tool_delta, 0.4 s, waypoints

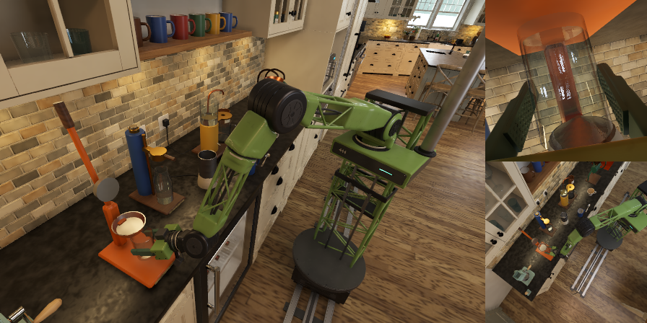R -305 736 558, -90 38 20, -22 0 -98, 70. Base. Camera 816, 4 56 83, 100 -6 0

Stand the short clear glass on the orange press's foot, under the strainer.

R493500530500500500488 B500500500
